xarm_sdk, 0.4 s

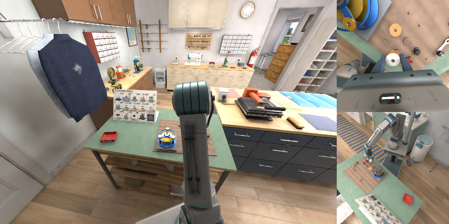R 475 -193 944, 0 1 -100, 39 -92 -1, 41. Base. Camera 23 123 1540, 78 -26 -57, -31 -95 0
arm.set_servo_cartesian([475.0, -192.7, 943.8, -179.3, -0.1, 22.7])
arm.set_gripper_position(319)
base.move(0.0, 0.0, 0.0)

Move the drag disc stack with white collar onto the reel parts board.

arm.set_servo_cartesian([462.3, -210.7, 920.1, -179.4, 0.0, 22.6])
arm.set_gripper_position(276)
